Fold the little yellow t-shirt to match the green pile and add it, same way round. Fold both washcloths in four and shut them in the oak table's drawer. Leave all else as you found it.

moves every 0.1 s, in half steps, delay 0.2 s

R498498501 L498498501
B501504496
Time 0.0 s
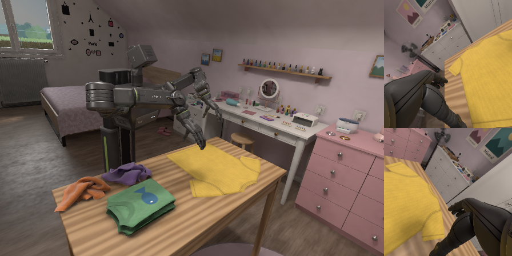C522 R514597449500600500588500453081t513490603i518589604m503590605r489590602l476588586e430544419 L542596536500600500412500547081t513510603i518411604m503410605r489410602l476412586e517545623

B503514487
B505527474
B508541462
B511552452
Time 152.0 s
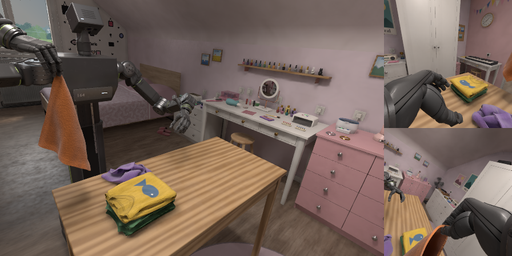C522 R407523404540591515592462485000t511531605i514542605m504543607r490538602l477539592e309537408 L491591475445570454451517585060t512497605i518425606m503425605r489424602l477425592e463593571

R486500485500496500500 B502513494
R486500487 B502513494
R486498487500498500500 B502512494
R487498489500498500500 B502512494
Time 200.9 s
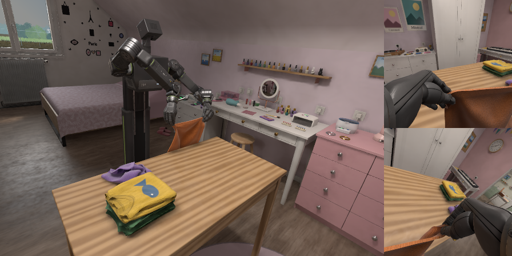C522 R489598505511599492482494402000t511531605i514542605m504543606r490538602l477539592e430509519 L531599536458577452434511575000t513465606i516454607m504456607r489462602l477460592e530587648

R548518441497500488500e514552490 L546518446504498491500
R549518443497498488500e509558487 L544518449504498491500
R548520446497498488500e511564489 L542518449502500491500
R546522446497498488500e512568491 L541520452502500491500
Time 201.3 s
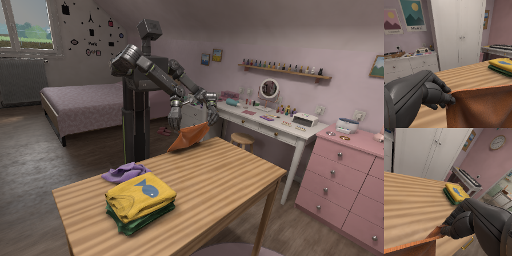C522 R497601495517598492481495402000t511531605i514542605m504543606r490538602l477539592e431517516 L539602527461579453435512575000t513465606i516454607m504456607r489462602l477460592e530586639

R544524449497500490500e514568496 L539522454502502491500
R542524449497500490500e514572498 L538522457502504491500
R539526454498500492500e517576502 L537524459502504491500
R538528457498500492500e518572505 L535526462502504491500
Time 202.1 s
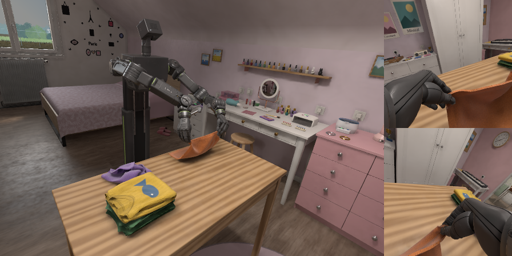C522 R511609479525596490481495402000t511531605i514542605m504543606r490538602l477539592e435537515 L552610513467583456438516577000t513465606i516454607m504456607r489462602l477460592e529581622

R526524472498498494500 L518520476501504496500
R521520478498500494500 L515518479501502496500
R512514484 L511510487
hold
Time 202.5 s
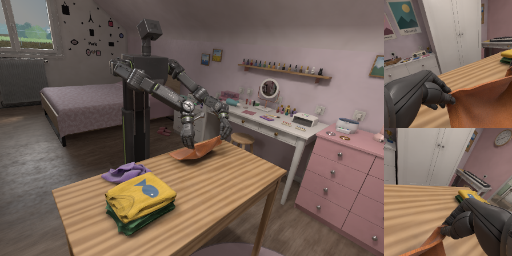C522 R516614473528595490482495402000t511531605i514542605m504542606r490538602l477539592e439545518 L556614508467585458441517579000t513465606i516454607m504456607r489462602l477460592e527578614

hold
L497498503
hold
hold
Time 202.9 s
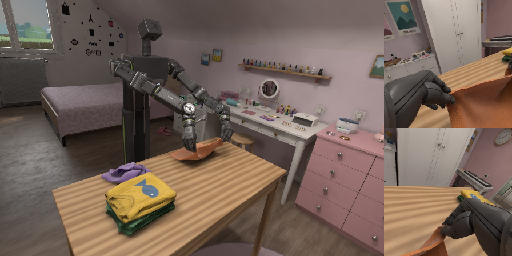C522 R518616471529595489482495402000t511531605i514542605m504542606r490538602l477539592e441548521 L557616506469585458441518579000t513465606i516454607m504456607r489462602l477460592e525577611

hold
hold
R497496505
L497496505
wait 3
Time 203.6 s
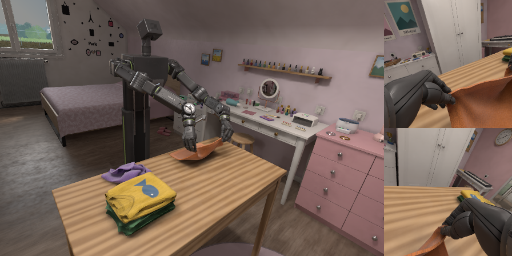C522 R518616471529595489482495402000t511531605i514542605m504542606r490538602l477539592e441548521 L557616506469585458441518579000t513465606i516454607m504456607r489462602l477460592e525577611

hold
R490498509502504499500 L490498509501502496500
R483498515502506499500 L484498517500506494500
R477498523502510499500 L476498525502508491500
R474498526504512501500 L471498533501510489500
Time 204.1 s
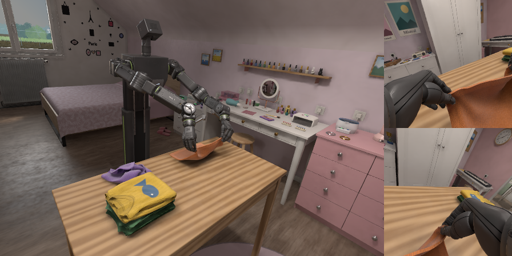C522 R518616472530595489481495402000t511531605i514542605m504542606r490538602l477539592e441548520 L557616507469585458442518579000t513465606i516454607m504456607r489462602l477460592e526577611

R471500531504514501500 L466498534501510487500
R470500533506516500500 L465498538500512485500
R466500534506518500500 L463500539502514485500
R464500537506520500500 L461500541502514485500
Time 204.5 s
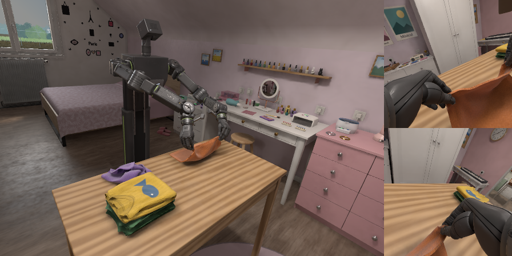C522 R514616476529595489474497403000t511531605i514542605m504543606r490538602l477539592e439546518 L553616511473587460447521582000t513465606i516454607m504456607r489462602l477460592e527580618

R461504540507520502500 L460504544502516483500e512510551
R459510540507520502500 L459508546501516481500
R460516542507520502500 L459514546501516481500
R460522542506520500500 L459522546501516481500
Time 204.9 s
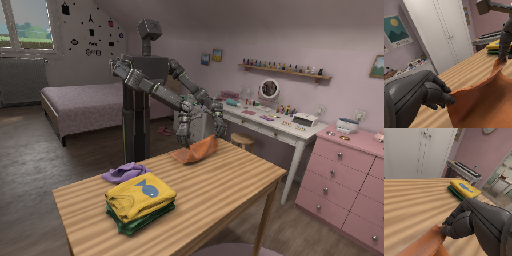C522 R509616481528596489464500407000t511531605i514542605m504543606r490538602l477539592e436544516 L548616518478590463455525586000t513465606i516454607m504456607r489462602l477460592e529583626

R460528542508520500500 L458528544499516482500
R461534541509518502500e500508500 L458532544499516482500
R461536540507518502500e503498503 L460534542499516482500
R462536537507516502500e507500504 L461536541499516482500
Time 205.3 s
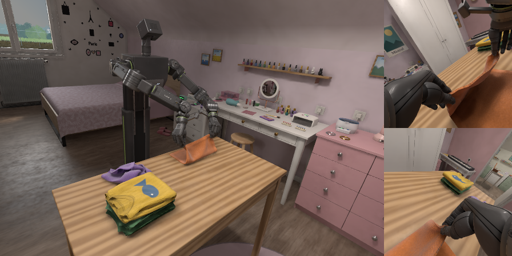C522 R503620488526596490455503411000t511531605i514542605m504543606r490538602l477539592e434545515 L542620525484592464466529589000t513465606i516453607m504456607r489462602l477460592e530585635

R464536537507516502500 L463536539497514482500
R466538534507514502500 L464538537498514484500
R469538531507514502500 L468538534496512485500
R470538529505512503500 L471540533496512486500
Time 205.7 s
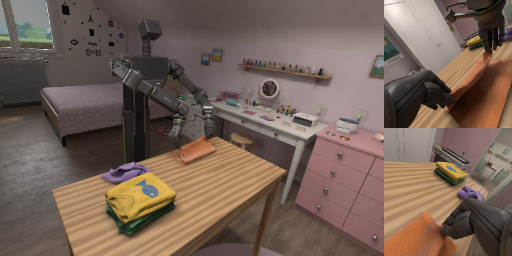C522 R497626494525597492447506415000t511531605i514542605m504543606r490538602l477539592e434545515 L537626531491593464476533591000t513465606i516453607m504456607r489462602l477460592e529588642

R474538526505512503500 L472538528496510486500
R476536525505510503500 L476536525497510488500
R481532522505508503500 L477532523497508490500
R482528517502508501500 L480526520500506492500
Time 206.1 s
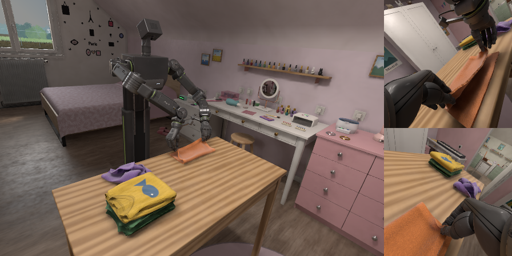C522 R493632498523597493441508420000t511531605i514542605m504543606r490538602l477539592e433548515 L532632536496593463484536592000t513465606i516453607m504456607r489462602l477460592e527590647

R489518511 L487518514498504494500
hold
L497504503499502498500
L496500501
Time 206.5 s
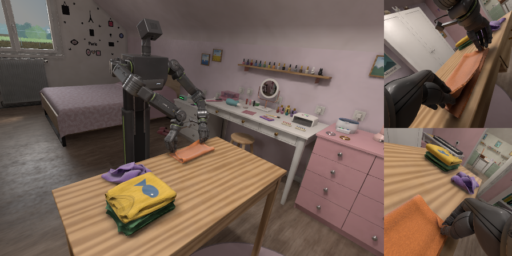C522 R491637501522597493438508422000t511531605i514542605m504543606r490538602l477539592e433551515 L530636539499593462489538592000t513465606i516453607m504456607r489462602l477460592e525592650

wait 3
L498498501
R498500501 L499498498
hold
hold
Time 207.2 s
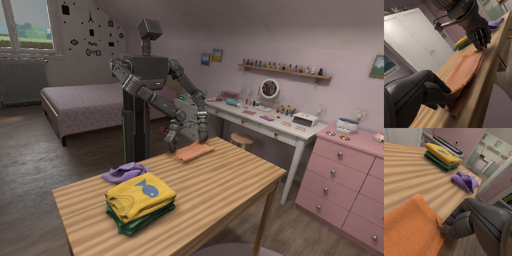C522 R491637501522597493438508422000t511531605i514542605m504543606r490538602l477539592e433552515 L530637539499593462490538592000t513465606i516453607m504456607r489462602l477460592e525592651

hold
R498498501
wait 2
Rt503517493i502490496m500495497r499502500l499502501 Lt501480493i501511496m500507496r500498500l499498500
Rt502504497i503501499m499506499r499509501l498511502 Lt500496498i501500499m499496499r499491501l498492501
Rt501490499i502515501m499513499r498524502l499521501 Lt500510499i501488499m499487498r498476502l499479501
Rt500485500i502521501m499520500r500522500l500522500 Lt499520499i500484499m500484499r499476501l500478500
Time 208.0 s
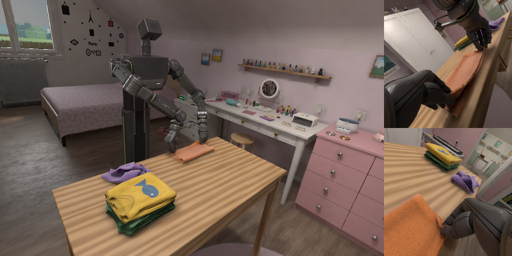C522 R491637501522597493438508422000t511531605i515542605m504543606r490539602l476540592e433552516 L530637539499593462490538592000t513465606i517453607m504456607r489462602l477460592e526592650

Rt500483500i501519500m500516500r500517500l501515499 Lt500522498i500483498m500486498r500485500
Rt500490500i501512499m500510500r501507498l501506499 Lt500515499i500491499m500490499r502494498
Ri500505499l502504499 Lt500506499r501498498l501496499
Lt500501500r501498499
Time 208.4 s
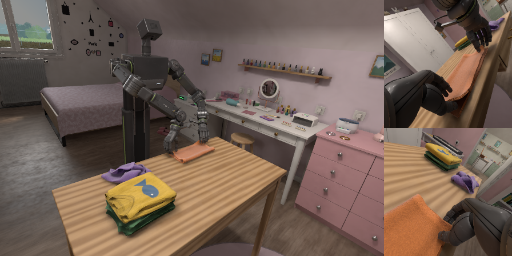C522 R491637501522597493438508422029t512518605i517559606m503560606r489561603l475562593e433552516 L530637539499593462490538592027t513480605i518439606m503441606r488438604l476438592e526592650

Ll501498500
Rt500501500
hold
R496498501 L497498503
L497498505
R494498500 L497496505
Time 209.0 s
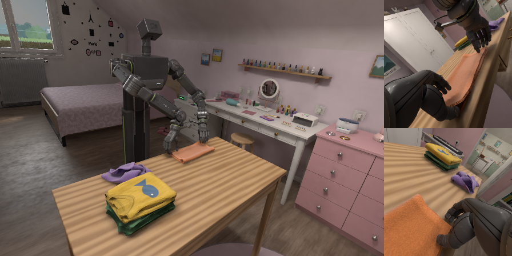C522 R491637501522597493438508422036t512515604i517564605m504563606r489564602l477566592e433552516 L530637539499593462490538592037t513485604i518436605m503436605r490436602l477434592e526592650

R492500500 L498496507502500499500
R490500501 L498494509
R487500499 L499494511504500501500
R485500498e495494495 L498494515
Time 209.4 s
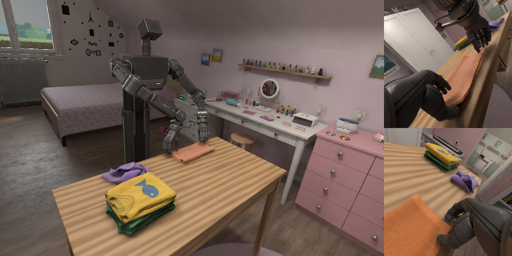C522 R490637501522597493438508422036t513515604i517564605m504563606r489564602l477566592e433552515 L530636539499593462490537592037t513485604i518436605m503436605r490436602l477434592e526592651

R482500496 L498494517504500501500
R481500497 L496494518
R479498497501498502500 L497492519504502499500
R476498496501496502500 L498492523504504499500
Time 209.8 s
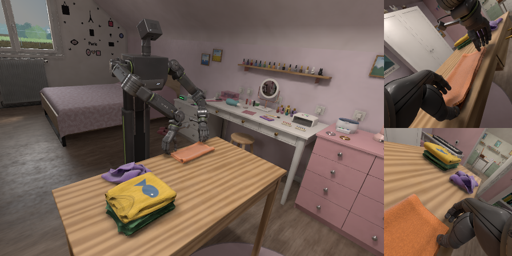C522 R488637500522597493438508422036t513515604i517564605m504563606r489564602l477566592e432551514 L530636542499593464490535593037t513485604i518436605m503436605r490436602l477434592e526591652

R474498495501494504500 L499492527506506498500
R469498494499494504500 L498492532506506498500
R467496494499494504500 L498490532506508498500
R465496493499492504500 L496490532506508498500
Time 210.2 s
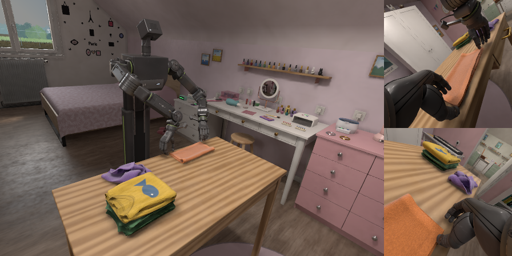C522 R485637500521598494439508421036t513515604i517564605m504563606r489564602l477566592e429550513 L530635545498594467492533594037t513485604i518436605m503436605r490436602l477434592e528590655

R463494493500490506500 L493488527506510498500
R464494495498488507500 L489486520508512498500
R464488495496484507500 L485482514508518498500
R466482497494478510500e485474490 L482476511510522497500
